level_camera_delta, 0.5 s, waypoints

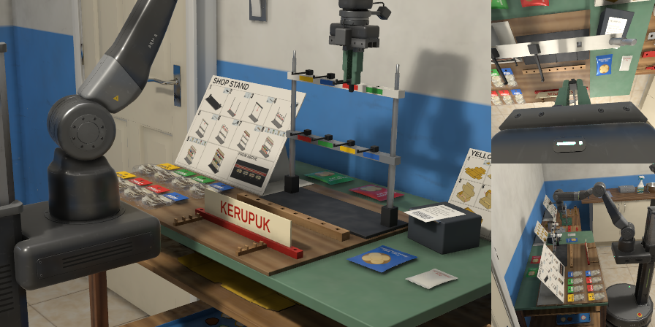R 241 253 1701, -1 100 0, 63 0 -78, 14. Base. Camera 617, 0 26 97, 100 -1 0

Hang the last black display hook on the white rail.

R564479531500500499486 B500500500
